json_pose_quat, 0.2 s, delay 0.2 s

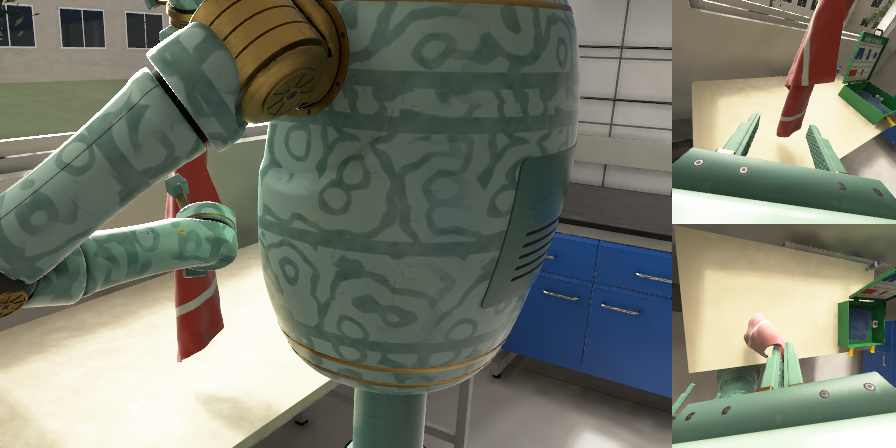R 516 -133 601, 31 -31 -90, 20 -90 38, 3. L 366 33 362, 78 -50 -38, -54 -84 1, 65. Base. Camera -388 700 684, 55 -79 -27, -82 -58 3
{"right": {"position": [0.516, -0.133, 0.601], "rotation": [0.178, 0.966, 0.127, 0.140], "gripper": 0.003}, "left": {"position": [0.366, 0.033, 0.362], "rotation": [0.161, 0.798, -0.230, 0.533], "gripper": 0.065}, "base": [0.000, 0.000, 0.000]}

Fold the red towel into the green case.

{"right": {"position": [0.516, -0.133, 0.600], "rotation": [0.174, 0.972, 0.078, 0.133], "gripper": 0.000}, "left": {"position": [0.366, 0.034, 0.362]}}
